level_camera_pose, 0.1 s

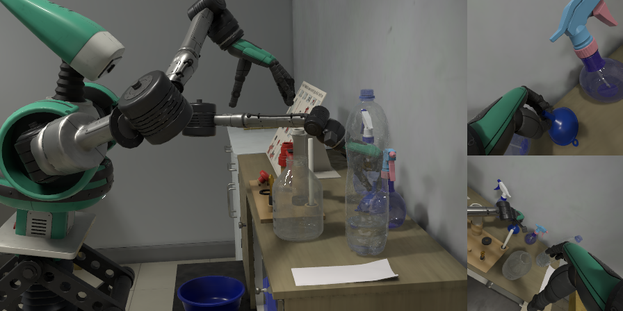R 50 157 1278, 0 100 0, 100 0 6, 96, tips 15 -12 123, 21 106 124, 4 106 125, -13 107 122, -28 104 102. L 337 412 1478, 19 98 5, -98 19 7, 3, tips 13 -37 124, 24 -59 126, 6 -50 123, -10 -40 60, -21 -39 54. Base. Camera 1331, -1 21 98, 100 5 0
R513539569500600500600500506096t500500500i500500500m500500500r500500500l500500500 L584603619519598505402519507003t500500500i500500500m500500500r500500500l500500500 B500500500

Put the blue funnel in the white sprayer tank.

L584600620519598505402519507000t504487496i498511496m500502499r500500498l500500499
